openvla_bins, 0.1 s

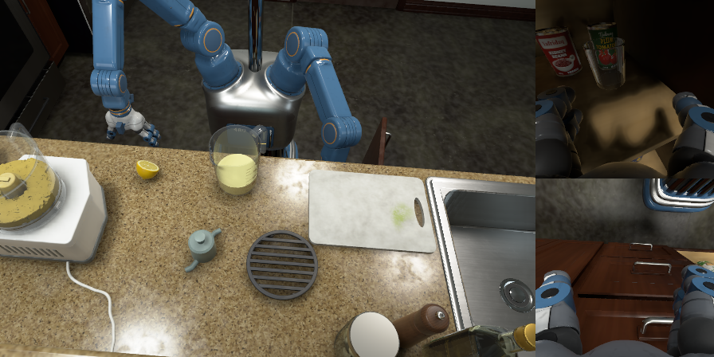R -424 -131 1104, -4 54 84, 100 8 0, 115, tips 0 -72 116, 15 70 117, -15 70 117. L 53 248 1242, -42 85 -31, -91 -37 20, 104, tips 0 64 116, 15 -62 118, -15 -62 118. Camera 1238, 4 -54 -84

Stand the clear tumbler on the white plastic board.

128 128 128 128 128 128 255 128 128 128 128 128 128 128 128 128 127 131 126 128 124 122 231 128 128 128 128 128 128 128 128 128
